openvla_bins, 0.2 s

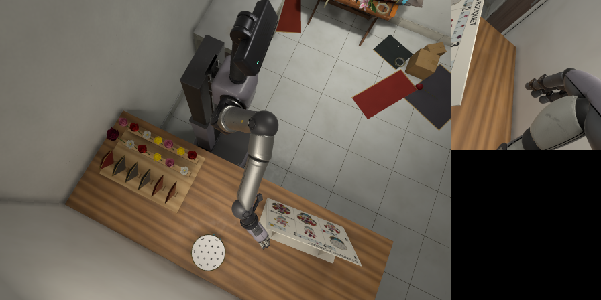R 133 325 1028, 4 35 93, 62 73 -30, 81, tips 13 -10 103, 18 89 104, 3 90 105, -11 90 102. Base. Camera 1427, 1 -23 -97

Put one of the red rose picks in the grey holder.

115 141 137 124 141 153 255 128 128 128 128 128 128 128 128 128 128 128 128 128 128 128
